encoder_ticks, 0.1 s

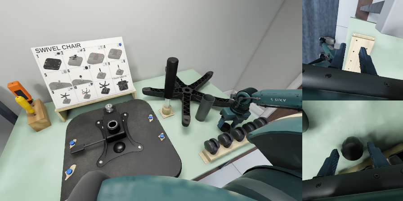R joints 64 89 -100 92 -91 54 -157, 313 -546 34, 0 0 -100, -34 -94 0, 63. L joints 46 121 -77 131 90 -56 -78, 198 473 160, 0 0 -100, 100 0 0, 30. Torso joints 256. Base. Head -22 44. Camera 106 -31 588, 67 -28 -69, -38 -92 0
2774,3066,914,3092,1008,2662,259,63,2574,3429,1166,3534,3071,1407,1158,30,256,0,0,2048,1793,2545

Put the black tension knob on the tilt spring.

2769,3060,910,3086,1008,2651,259,63,2574,3429,1166,3534,3071,1407,1158,30,256,0,0,2048,1794,2546
